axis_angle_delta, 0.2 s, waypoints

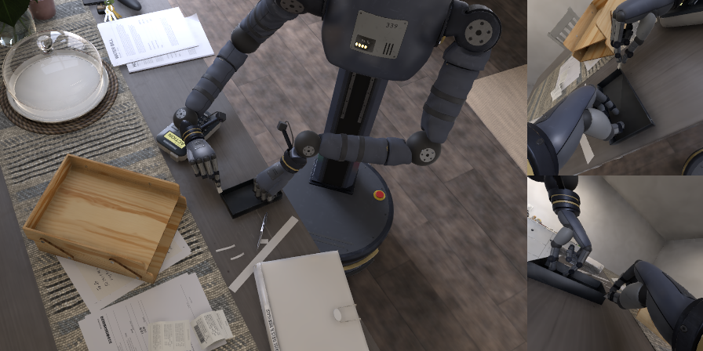R 404 -329 44, 56 52 -65, 55 35 76, 0, tips 15 42 125, 16 53 125, 6 45 65, -10 42 58, -22 41 53. L 381 -190 19, 0 -1 -100, -70 72 0, 7, tips 15 -31 124, 15 -62 125, 7 -43 74, -10 -40 66, -21 -39 59. Camera 1285 -43 1433, -56 -10 -82, -26 96 7

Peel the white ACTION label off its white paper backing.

right position: 0.1 0.0 -0.1; rotation: 0.51 0.86 -0.07 0.1; thumb: 0.1 0.6 -0.2; index: 0.1 -0.6 -0.2; middle: 0.0 0.0 0.0; ring: 0.0 0.0 0.0; little: 0.0 0.0 0.0
left position: 0.0 0.2 -0.8; rotation: 0.87 0.35 0.36 0.4; gripper: 0.6; thumb: 0.2 0.0 0.0; index: 0.0 0.1 0.0; middle: 0.0 0.0 -0.1; ring: 0.0 0.0 0.0; little: 0.0 0.0 0.0
